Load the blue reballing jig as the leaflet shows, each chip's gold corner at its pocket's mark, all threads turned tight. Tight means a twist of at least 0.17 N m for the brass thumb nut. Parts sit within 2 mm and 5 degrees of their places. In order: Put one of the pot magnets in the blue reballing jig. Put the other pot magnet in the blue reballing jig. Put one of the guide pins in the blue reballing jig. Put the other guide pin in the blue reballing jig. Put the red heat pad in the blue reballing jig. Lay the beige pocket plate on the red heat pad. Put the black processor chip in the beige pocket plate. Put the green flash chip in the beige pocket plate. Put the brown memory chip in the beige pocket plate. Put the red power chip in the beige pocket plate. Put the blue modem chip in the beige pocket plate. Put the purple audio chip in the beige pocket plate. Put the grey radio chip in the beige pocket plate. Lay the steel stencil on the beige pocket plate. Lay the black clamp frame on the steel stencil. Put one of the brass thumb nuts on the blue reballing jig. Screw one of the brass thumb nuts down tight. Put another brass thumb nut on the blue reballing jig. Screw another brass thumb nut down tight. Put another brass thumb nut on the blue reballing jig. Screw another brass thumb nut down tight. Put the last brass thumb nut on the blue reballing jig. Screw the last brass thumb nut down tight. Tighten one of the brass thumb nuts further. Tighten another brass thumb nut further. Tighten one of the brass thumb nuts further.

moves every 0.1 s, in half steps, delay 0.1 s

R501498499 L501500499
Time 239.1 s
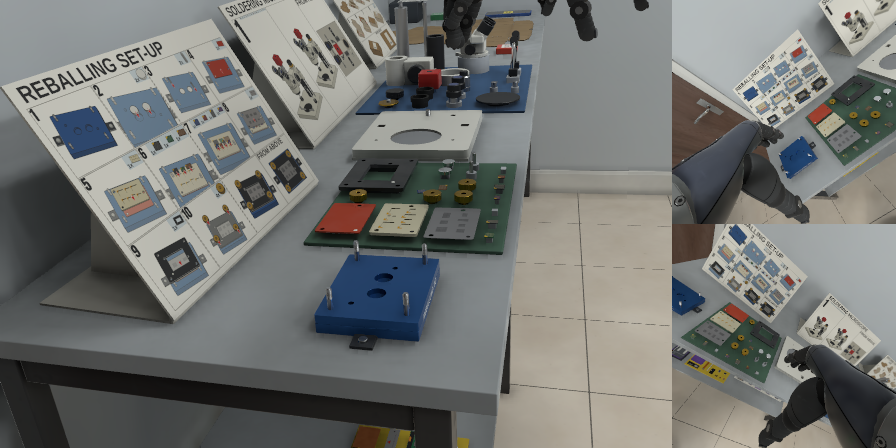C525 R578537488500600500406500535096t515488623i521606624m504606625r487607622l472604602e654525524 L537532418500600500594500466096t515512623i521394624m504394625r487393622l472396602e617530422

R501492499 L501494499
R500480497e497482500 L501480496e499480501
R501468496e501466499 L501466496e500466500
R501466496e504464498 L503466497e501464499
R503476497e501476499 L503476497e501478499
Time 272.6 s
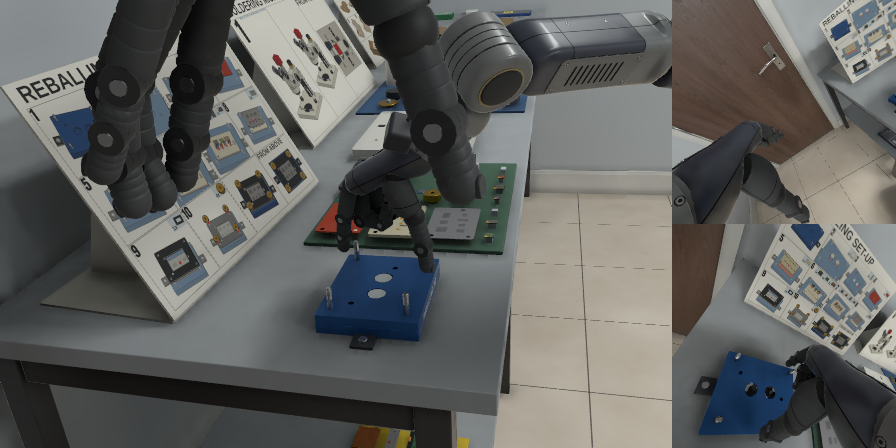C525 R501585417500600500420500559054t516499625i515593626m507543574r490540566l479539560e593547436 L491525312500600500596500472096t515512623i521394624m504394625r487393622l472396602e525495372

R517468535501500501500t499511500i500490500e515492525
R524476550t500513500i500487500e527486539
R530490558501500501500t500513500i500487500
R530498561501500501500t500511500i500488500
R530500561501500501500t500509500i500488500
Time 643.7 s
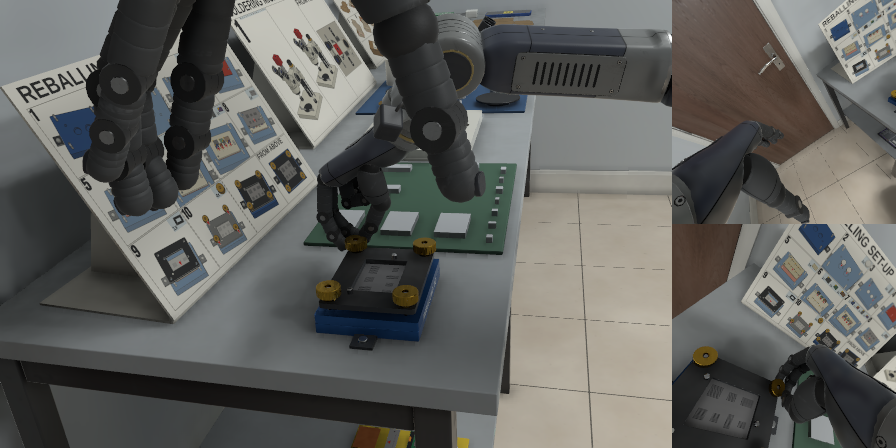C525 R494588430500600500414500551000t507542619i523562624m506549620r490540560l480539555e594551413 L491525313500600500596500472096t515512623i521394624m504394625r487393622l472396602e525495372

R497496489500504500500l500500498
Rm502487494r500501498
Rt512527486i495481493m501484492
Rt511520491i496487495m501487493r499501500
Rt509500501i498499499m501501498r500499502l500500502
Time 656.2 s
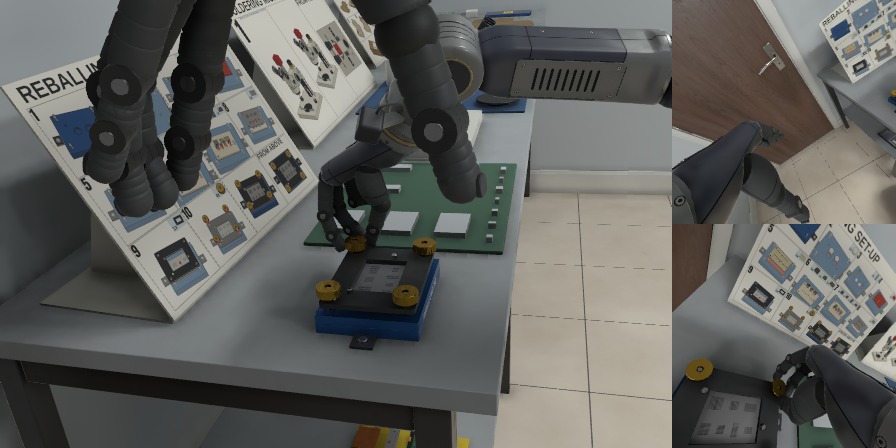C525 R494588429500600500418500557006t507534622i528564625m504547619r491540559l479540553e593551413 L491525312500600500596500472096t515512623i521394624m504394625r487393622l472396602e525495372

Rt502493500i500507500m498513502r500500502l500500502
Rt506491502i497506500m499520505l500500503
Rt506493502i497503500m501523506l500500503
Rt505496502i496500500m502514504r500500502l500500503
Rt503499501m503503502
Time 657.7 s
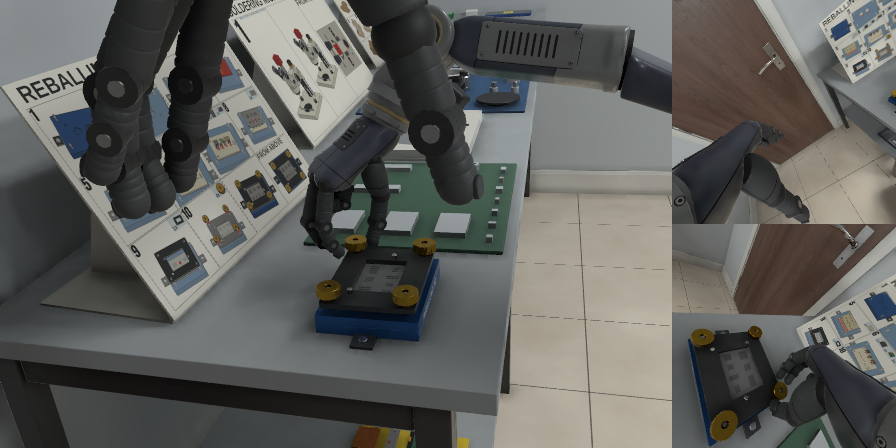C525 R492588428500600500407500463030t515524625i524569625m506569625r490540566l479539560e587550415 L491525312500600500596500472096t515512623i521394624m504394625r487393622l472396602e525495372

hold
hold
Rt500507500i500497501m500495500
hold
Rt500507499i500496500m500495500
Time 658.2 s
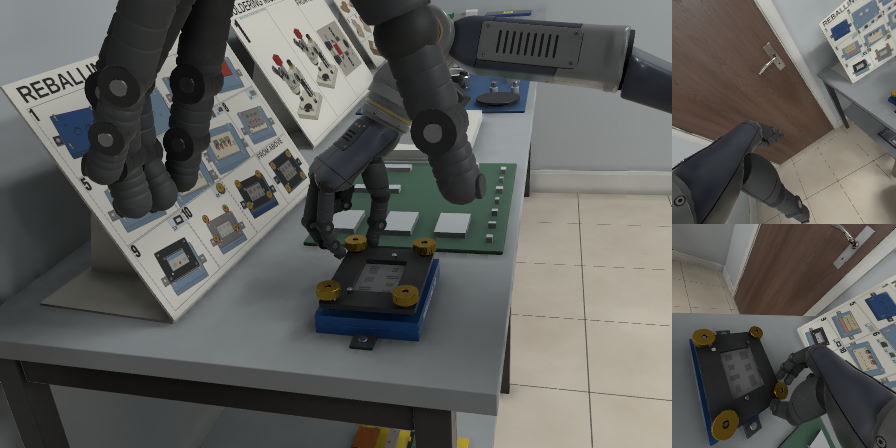C525 R493588428500600500407500463025t515527625i524568626m506566625r490540566l479539560e587550415 L491525312500600500596500472096t515512623i521394624m504394625r487393622l472396602e525495372

R501500499500502500500t500501499i500499500m500495500
R501500499500504500500t500501499m500495500
R501498499500508500500m500495499
R501498499500518500500m500497500
R503498500501534501500t501518495i499491498m500493497r500501499l500500499
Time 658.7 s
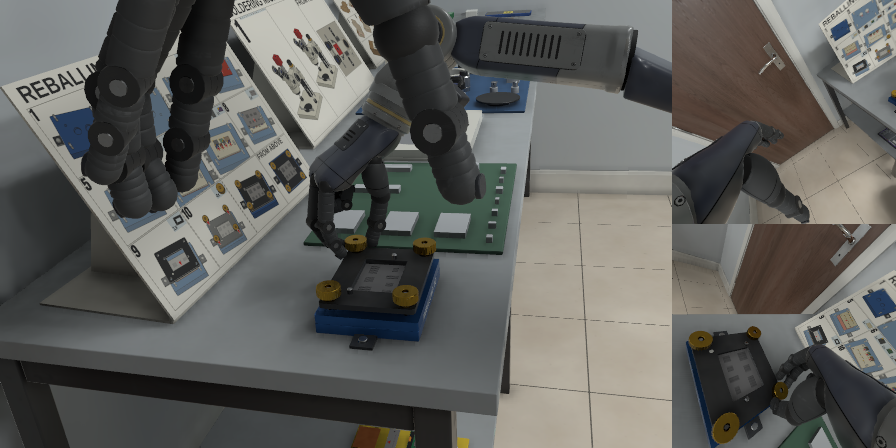C525 R493588428500600500404500471023t515526625i524567626m506561626r490540566l479539560e588550414 L491525312500600500596500472096t515512623i521394624m504394625r487393622l472396602e525495372

R503500500500558500500t504533487i498483494m499486493r500500497l500500497
R503500500500576500500t507544478i497478491m499481489l501500497
R501498499501584501500t510541479r500500497
R501496499501588501500t513540479i496480492m500481489r500500497l501501497
R501496499501572501500t516539480i496482493m500480489
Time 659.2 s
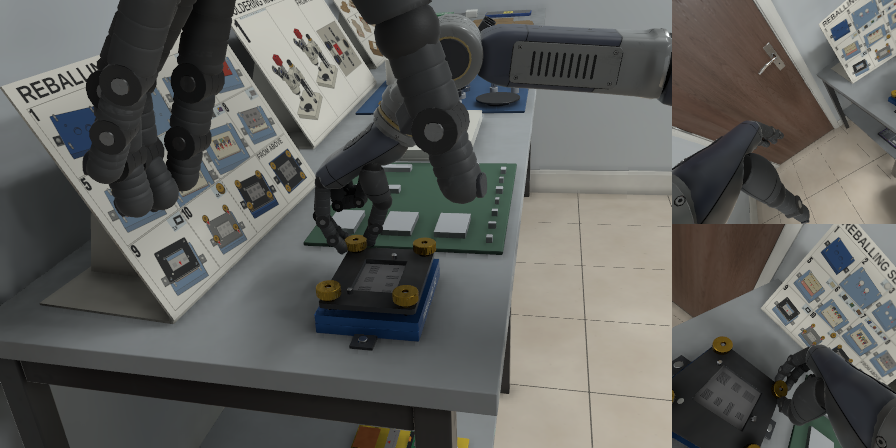C525 R493588428500600500404500529011t507533622i524560624m504559625r490540563l479539557e594551413 L491525312500600500596500472096t515512623i521394624m504394625r487393622l472396602e525495372

R503496500500538500500t517538480m500478488r500500497
Rt517536481i496480491m499486493r500501497l500500498
Rt517536480i496478490l500500498
Rt516536481i495475489m499490495r500501497l500500498
Rt509521492i496486495m499494497r500500499l500500499
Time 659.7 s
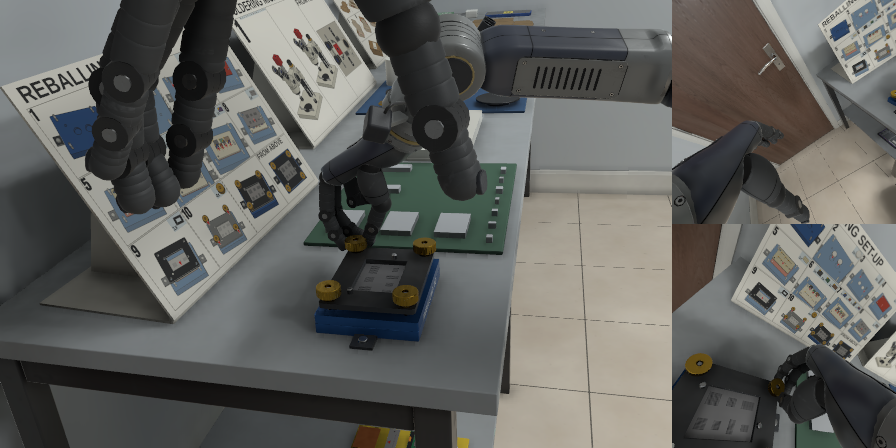C525 R494588430500600500415500553001t509539622i528561625m506548620r490541558l479540553e594551413 L492525313500600500596500472096t515512623i521394624m504394625r487393622l472396602e525495372

Rt501501499i497499499m499499499r500500501l500500501
Rt501495500i496503500m500502499
Rt502494501i499503500m500504500
Rt502495501i499504500m500505500
Rt503491501i499507500m501513502r500500502l501500501
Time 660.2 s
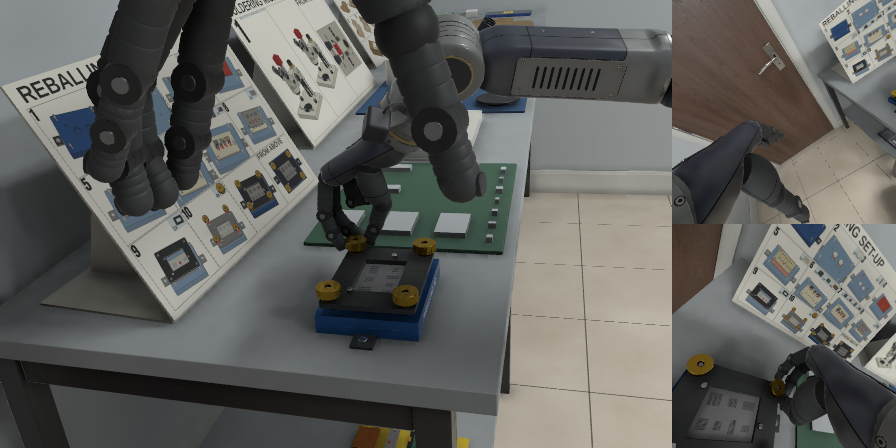C525 R494588429500600500415500553007t507535622i526565625m506549619r490540559l478540554e594551413 L492525313500600500596500472096t515512623i521394624m504394625r487393622l472396602e525495372

Rt506489502i498508500m501519504l500500503
Rt508488503i499504501m501522506
Rt506494502i499499500m500518504r500500502l500500503
Rt502499501i500497500m500504502r500500502
R503500500500484500500m500497500r500500502l500500502
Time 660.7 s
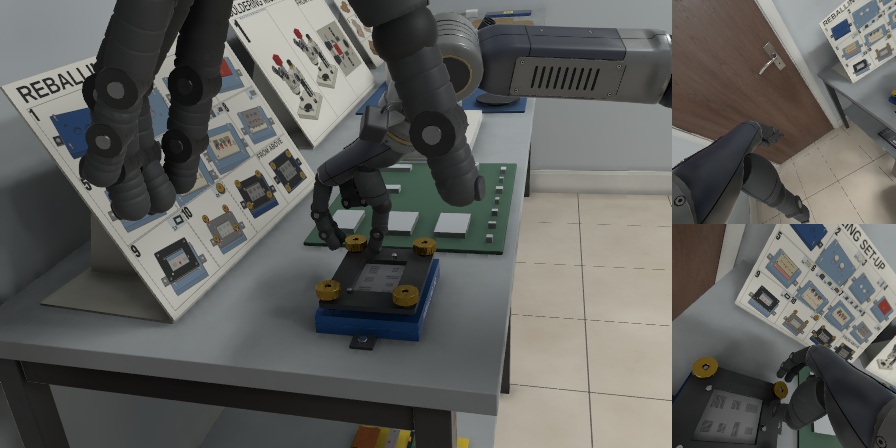C525 R493588428500600500415500552035t515523624i524570625m507575625r490540562l478540558e593551413 L491525312500600500596500472096t515512623i521394624m504394625r487393622l472396602e525495372

R501500499500450500500r500500502
R501500499500424500500m500497500r500500502
R501500499500416500500r500500502
R499500499500414500500r500500502l501499501
R499500499499420501500
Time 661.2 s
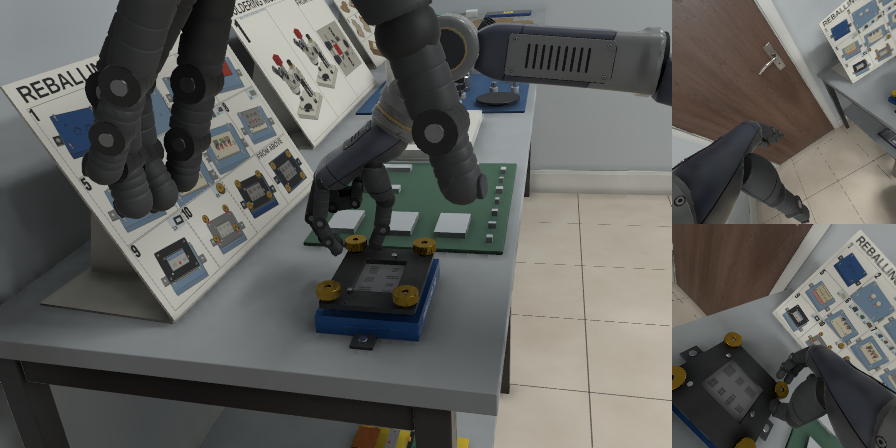C525 R493588428501600501400501490030t515524624i524569625m507569625r490540565l478540559e592551413 L491525312500600500596500472096t515512623i521394624m504394625r487393622l472396602e525495372

R501498499499450501500t499500500
R503498500499482501500
hold
R501498499500500500500
Rt500504500i500497500m500496500
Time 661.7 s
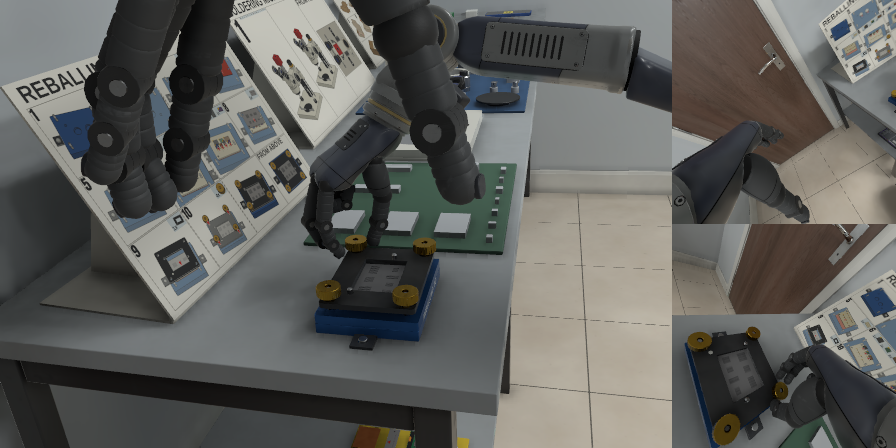C525 R493588428500600500405500468030t515524624i524569625m507569625r490540566l479539560e588550414 L491525312500600500596500472096t515512623i521394624m504394625r487393622l472396602e525495372

R501500499t500505500i500496500m500495500
Ri500496500m500495500
R501500499500502500500t501500500i500496500m500495500
Ri500496500m500495500
R501498499500504500500i500496500m500495500
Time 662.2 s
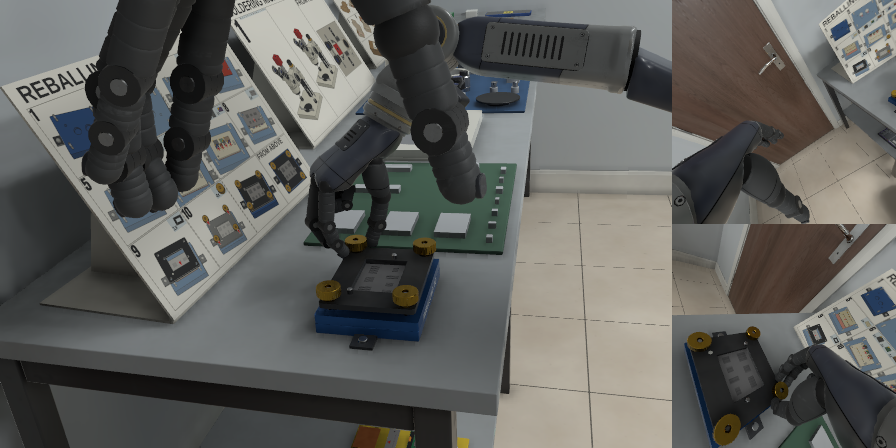C525 R493588428500600500405500469021t515526625i524563625m507562625r490540566l479539560e588550414 L491525312500600500596500472096t515512623i521394624m504394625r487393622l472396602e525495372

R501498499500508500500i500496500m500495500
R503500500500518500500i500496500m500499500
R503500500500534500500i500495500
R504500501500558500500t501510498i499497499m499494497
R503500503500576500500t503526492i497490496m499486494r500500497l500500498
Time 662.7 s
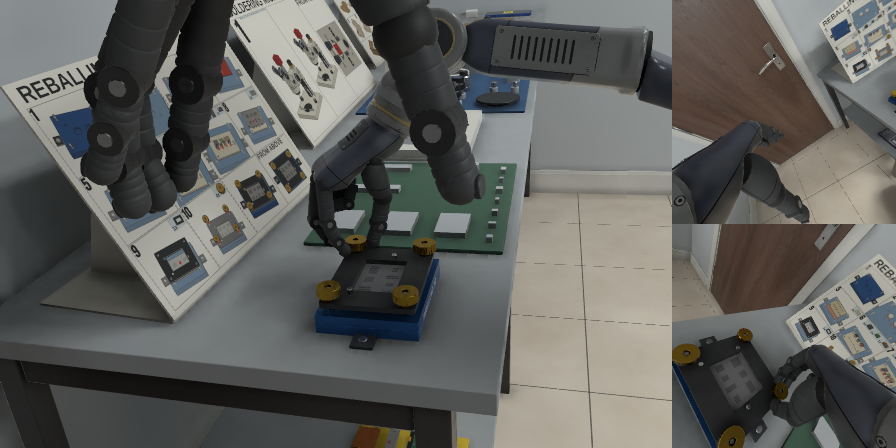C525 R493588428500600500400500496019t515526624i525559626m507561626r490540566l479539560e592551413 L491525312500600500596500472096t515512623i521394624m504394625r487393622l472396602e525495372

R504500504503584500500t505539483i496483492m498478489
R504500504503588500500t506541480i496481491m498475486r500500497l501500497
R504498504501572501500t505532486i497485493m497478489r500500497l501501497
R504498504501538501500t505534485i497484493m497477488r500500497
R504498504500512500500t506538482i497482492m497476487r500500497l500500498
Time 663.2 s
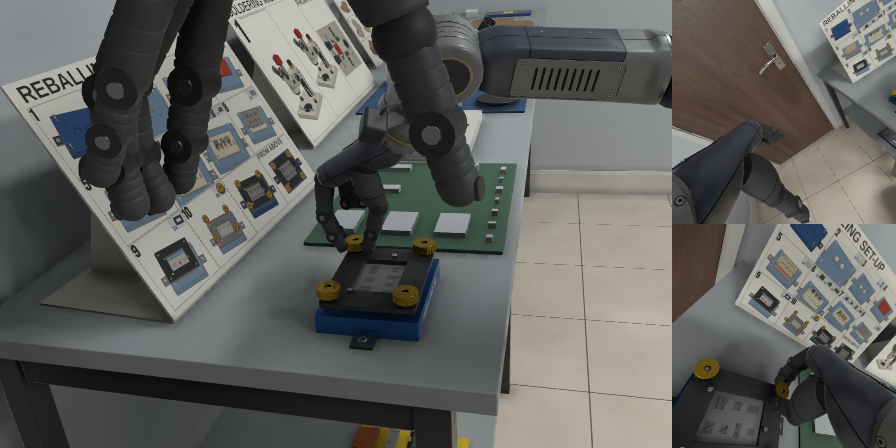C525 R493588428499600501417499556015t515530624i524558625m509561626r490540561l479540556e593551413 L491525312500600500596500472096t515512623i521394624m504394625r487393622l472396602e525495372

Rt506540480i496481492m496475486r500500497l500500498
Rl500500498
Rt505534485i497484493m500478488r500500498
Rt502515496i500492497m501490496r499500500
Rt500499500i501500500m499500500r500500501l500500501
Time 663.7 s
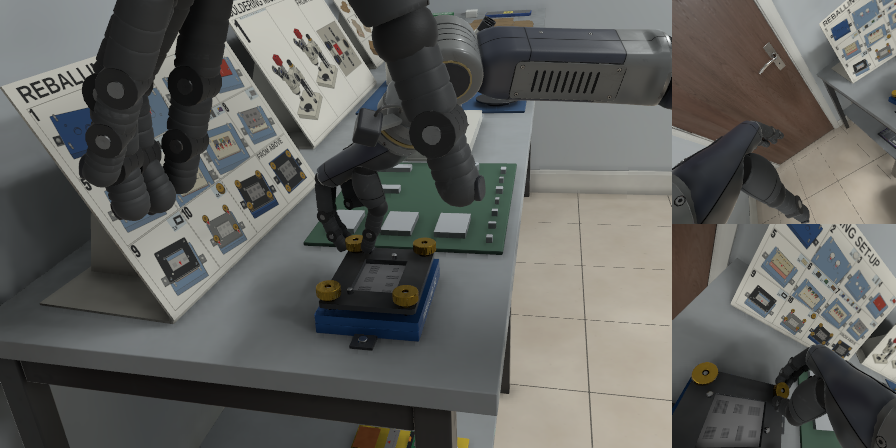C525 R493588428499600500417499556015t514530624i523559625m507561626r490540559l479540553e593551413 L491525312500600500596500472096t515512623i521394624m504394625r487393622l472396602e525495372

Rt500498500i501501500m499502500
Rt500497500i500503500m499503500
Rt500497499i500503499m499504499
Rt500495500i500507500m500507500r500500502l500500502
Rt500497500i500508499m501506499
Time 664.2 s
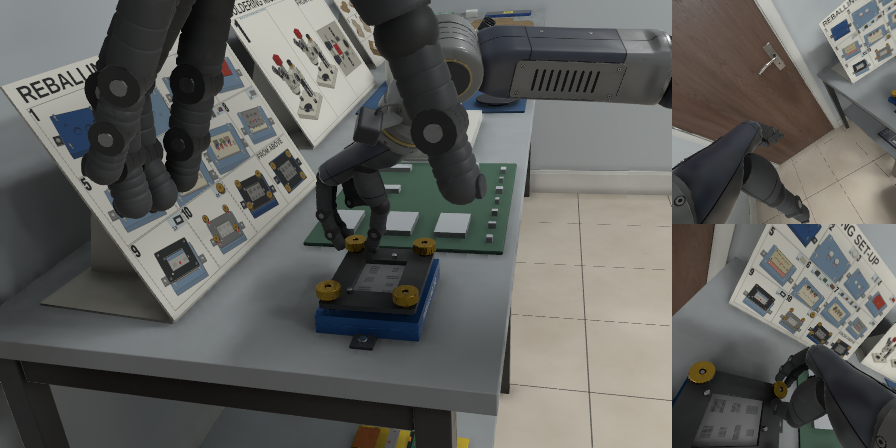C525 R493588428500600500418500557025t514525624i524564625m504566626r491540560l478540555e593551413 L491525312500600500596500472096t515512623i521394624m504394625r487393622l472396602e525495372

Rt501499500i500506500
Rt501501500i500502500m501501499r500500502l500500502
R501498499500498500500
R501500499500470500500r500500502
R501500499499436499500i500499500r500500502l500500502
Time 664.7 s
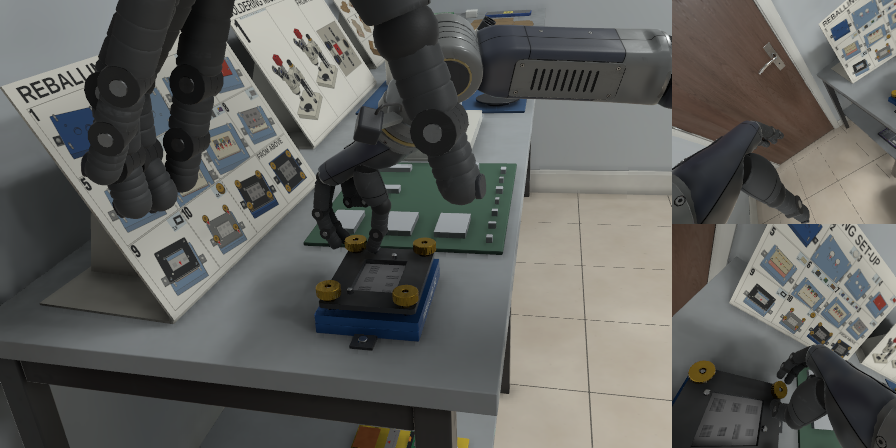C525 R493588428500600500413500549030t515524624i524570625m506570625r491540563l478540557e594551413 L491525312500600500596500472096t515512623i521394624m504394625r487393622l472396602e525495372

R501500499500418500500
R500500497499414501500r499500502
R500498497499414501500l501499501
R500498497500416500500
R500498497499442501500
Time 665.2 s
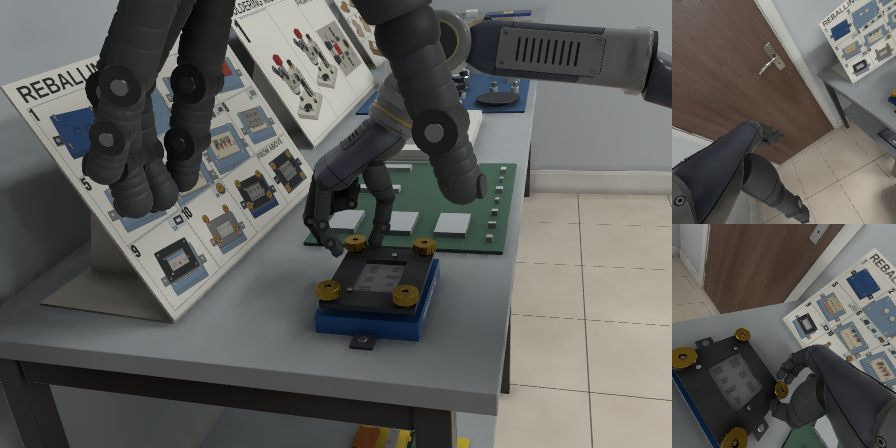C525 R493588428500600500404501473030t516524624i524569625m506570625r490540566l479539560e589550414 L491525312500600500596500472096t515512623i521394624m504394625r487393622l472396602e525495372

R501498499499476501500
hold
hold
R501500499500500500500
hold
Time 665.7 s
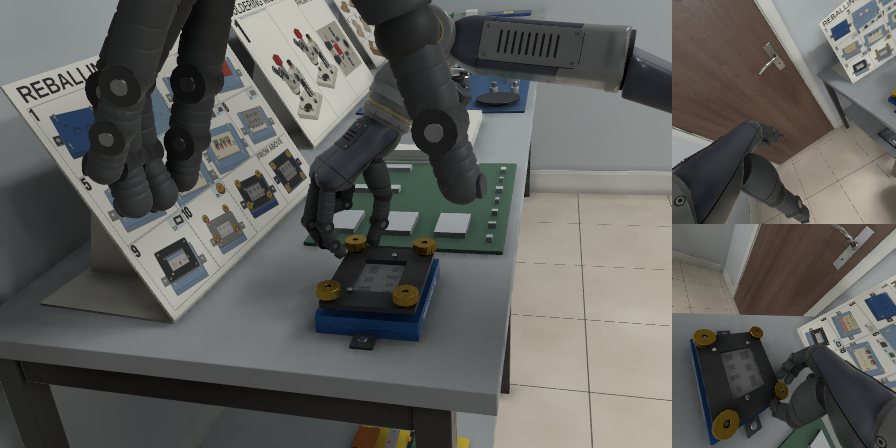C525 R493588428500600500407500463030t515524624i524569625m506570625r490540566l479539560e587550415 L491525312500600500596500472096t515512623i521394624m504394625r487393622l472396602e525495372

Rt500503500i500496500m500496500
hold
Rt500503500i500496500m500495500
R503498500500502500500t499498500i500501500m500495500
Rm500495500
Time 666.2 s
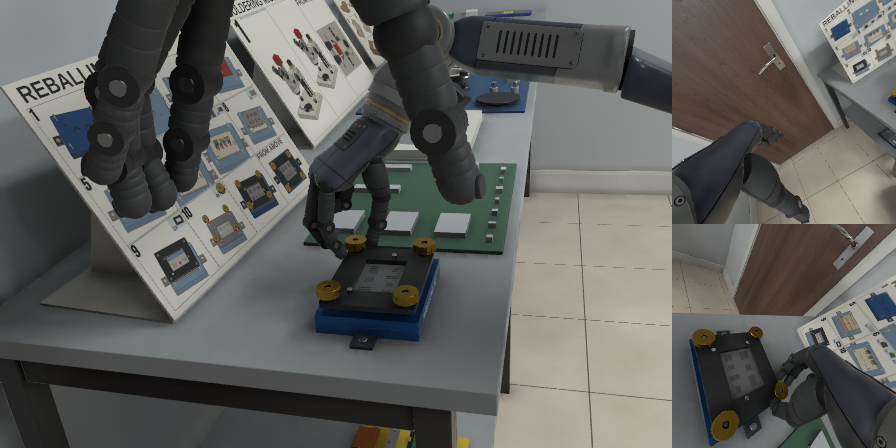C525 R493588428500600500407500464025t516526624i524567625m506564625r490540566l479539560e587550415 L491525312500600500596500472096t515512623i521394624m504394625r487393622l472396602e525495372

R501500499500504500500m500495500
R501500499500512500500m500495500
R501498499500524500500m501500500
R501498501501540499500t501509498i499495499m500497498r500501499l500500499
R503500503501562499500t502524494i499488497m499490495r500501498l500500498
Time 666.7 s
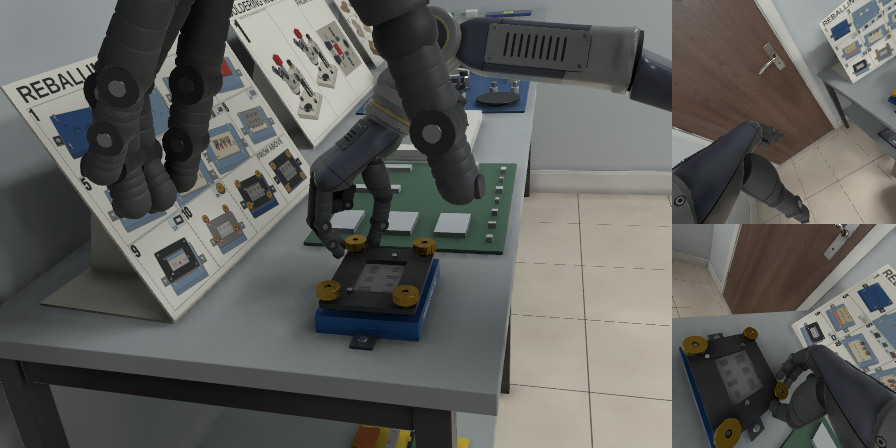C525 R492588428500600500402500482024t515525624i524568625m507561625r490540566l479539560e590550414 L491525312500600500596500472096t515512623i521394624m504394625r487393622l472396602e525495372

R504500501501580501500t504536486i498481494m499483491r500500497l501500497
R503498500501586501500t505538482i498482493m499481490r500500497
R501498499501586501500t506537482i497481493m499479489r500500497l501501497
R501496499501562501500t509537482m498478489r500500497
R499496499500526503500t511536482i496479492m501485493r500500497l500500498
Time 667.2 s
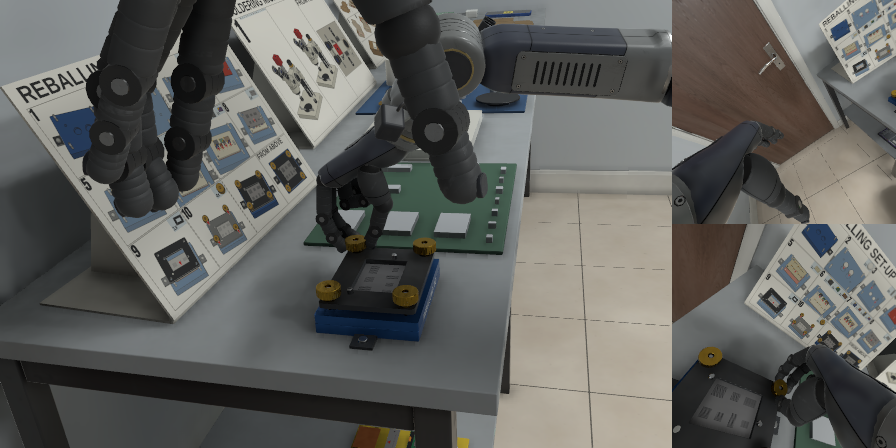C525 R494588429500600500414500550009t510534622i525562624m504553622r490540561l479540555e594551413 L491525312500600500596500472096t515512623i521394624m504394625r487393622l472396602e525495372

R497496497r500501497l500500498
hold
Rt511534484i495481492m501489494r500500498l500500498
Rt505516495i497491497m501495498r500499500l501500500
Rt500499500i500500499m499500500r500499501l500500501
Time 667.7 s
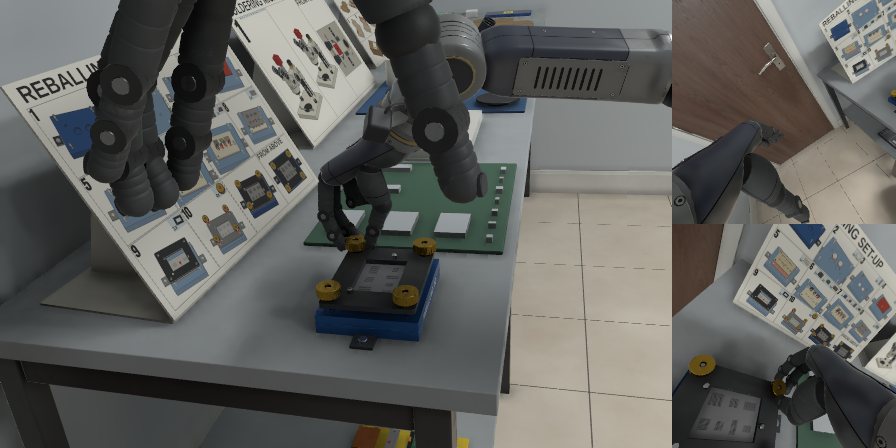C525 R494588429500600500415500553009t512533623i524562625m508551623r490540558l479539553e594551413 L492525313500600500596500472096t515512623i521394624m504394625r487393622l472396602e525495372

Rt499499500i501501500m497502500
Rt500498499i501503500m499504500
Rt500497499i500504500m499505500
Rt502494500i500507500m500514501r500500502l500500502
Rt504493501i499504500m501516501
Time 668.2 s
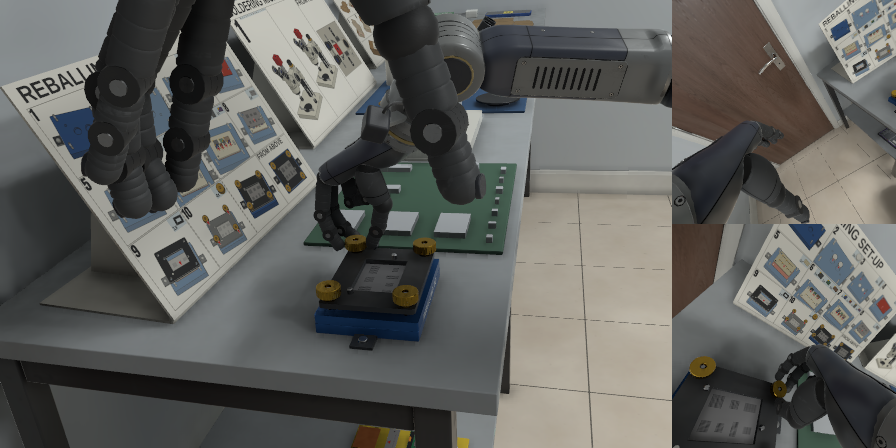C525 R493588428499600500415500552020t510528622i525567625m504558623r490540560l478539554e594551413 L491525312500600500596500472096t515512623i521394624m504394625r487393622l472396602e525495372

Rt505495502m502516502
Rt503499501m502505501r500500502l501500502
Ri499500501m501499501r500500502
R501500499501474499500r500500502
R501500499501440499500r500500502l500500502
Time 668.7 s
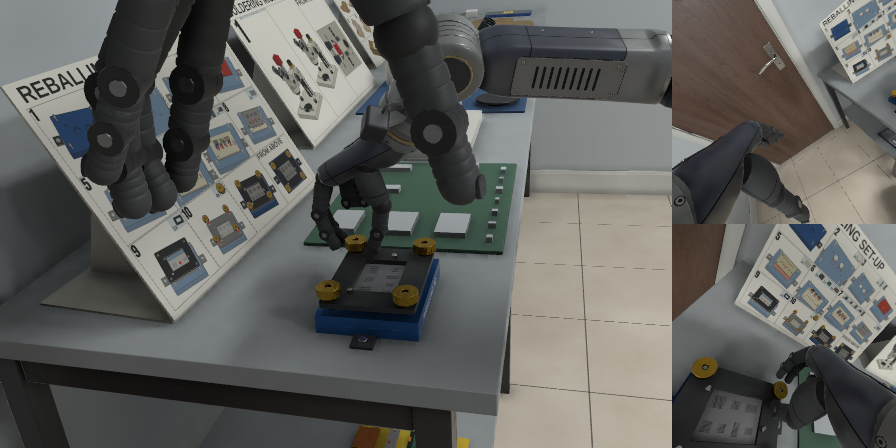C525 R493588428500600500411500545031t515524624i524570626m506570625r490540563l479539557e594551413 L491525312500600500596500472096t515512623i521394624m504394625r487393622l472396602e525495372

R501500499500420500500r500500502
R501498499499414501500t500500501r500500502
R500498497499414501500
R499498499499428501500l501500501
R500500500500460500500
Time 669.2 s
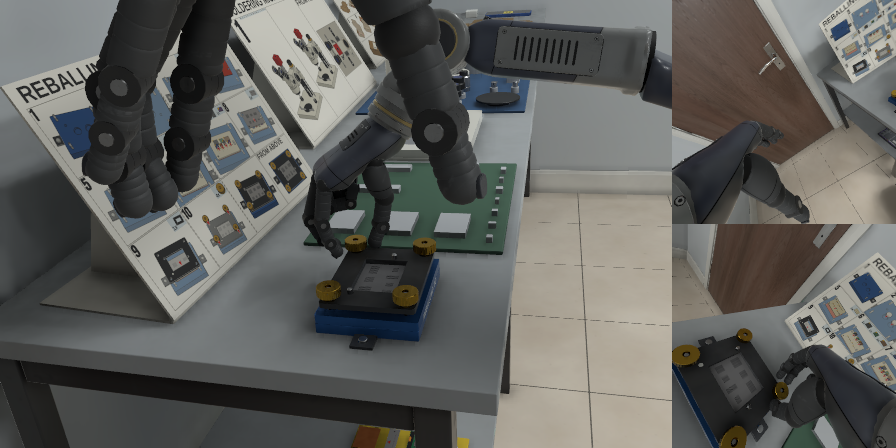C525 R493588428500600500404500473030t515524625i524569626m506569625r490540565l479539559e589550414 L491525312500600500596500472096t515512623i521394624m504394625r487393622l472396602e525495372

hold
R503498497
R503496497499500501500
R501498499
hold
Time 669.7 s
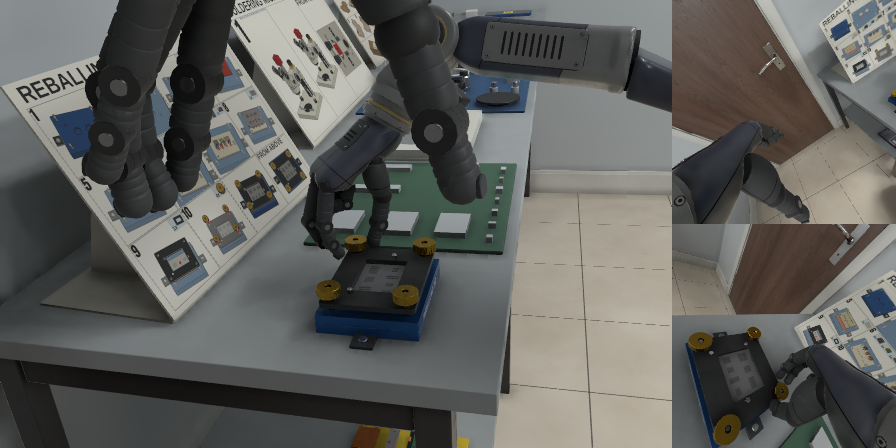C525 R493588427500600500405500468030t515524625i524569626m506569625r490540566l479539560e588550414 L491525312500600500596500472096t515512623i521394624m504394625r487393622l472396602e525495372

Rt500506500i500494500m500495500
hold
R503500500501502499500t500502500i500493500m500495500
Ri500498499m500495500
R501500499500502500500t500500499m500495500
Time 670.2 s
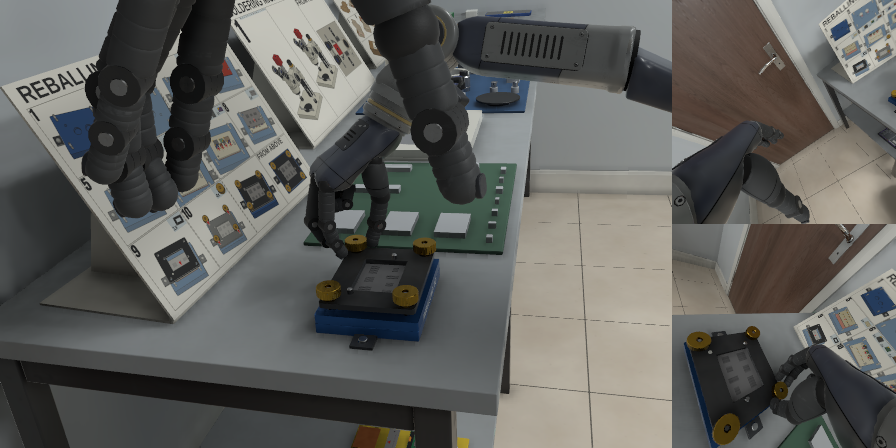C525 R493588428500600500405500469023t515526625i524566626m506563625r490540566l479539560e588550414 L491525312500600500596500472096t515512623i521394624m504394625r487393622l472396602e525495372

R501500499500504500500m500495500
R501498499500510500500m500495500
R501498499500522500500t500506499i499498500m500498499
R503498500500540500500t502524493i498490497m500491495r500501498l500500498
R504498501500564500500t506539484i497483494m499484490r500500497
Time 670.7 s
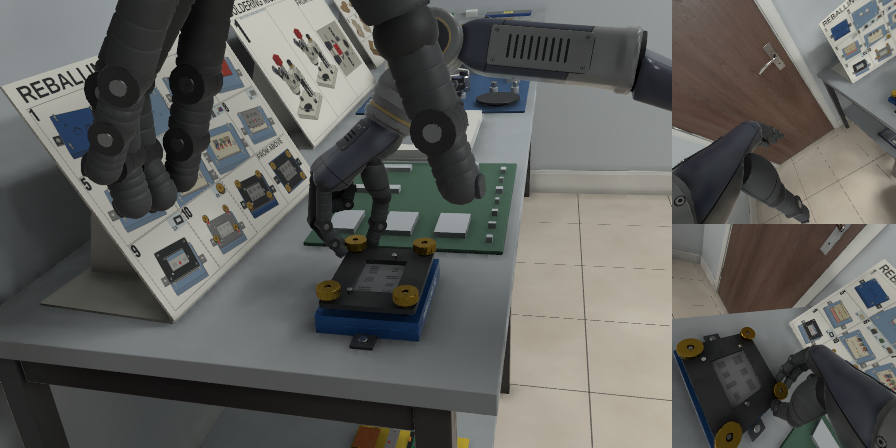C525 R493588428501600500401501486019t512527624i523562625m506560625r490540565l479539559e591551413 L491525312500600500596500472096t515512623i521394624m504394625r487393622l472396602e525495372

R504498498500580500500t509543479i497481492m499479488l500500497
R503498497501586501500t512538481i497480491r500500497
R501496490500586503500i497476489m500487493r500500497l501500498
R500494492500562503500t515529485i497475489m501492496r500500497l501501498
R497494492501526501500t513531484i497477491m501491496r500500497l501501498
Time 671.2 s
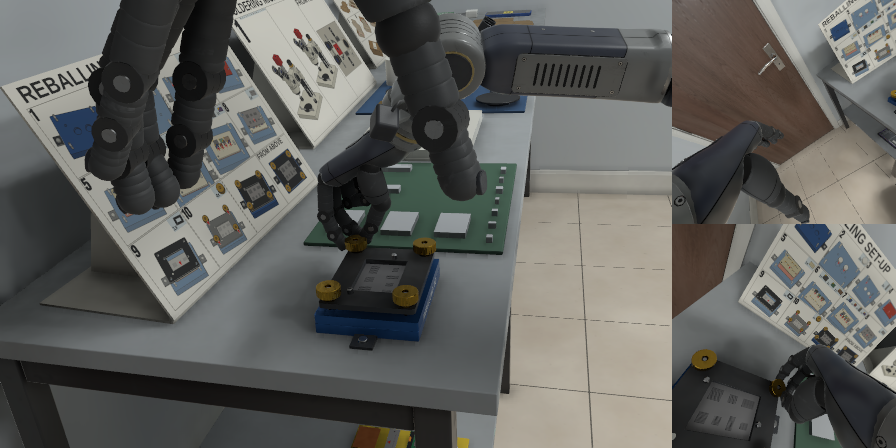C525 R494588429500600500414500552000t506541620i523562625m503547619r490540561l479539556e594551413 L492525313500600500596500472096t515512623i521394624m504394625r487393622l472396602e525495372

hold
Rt512532482i491480492m501487493r500501497l500500498
R498496490t514531483m499485492
Rt513522489i498483493m499488493r500500499
Rt510501500i498496498m500500498r500499502l500500502
